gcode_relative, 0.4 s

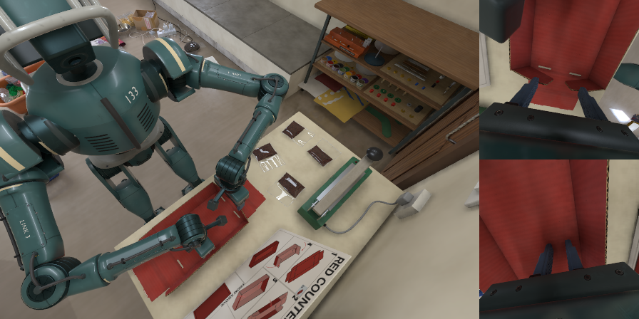R 441 -30 15, 0 0 -100, 100 -2 0, 25. L 409 135 77, 0 1 -100, -100 3 0, 77. Base. Camera 597 -31 779, -34 36 -87, 69 73 3

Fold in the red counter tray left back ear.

T1 G91 G1 X0.0 Y0.0 Z0.0 A0.0 B0.0 C0.0 S25.0
T2 G91 G1 X0.0 Y-1.3 Z-7.4 A-0.1 B-0.1 C0.1 S50.6
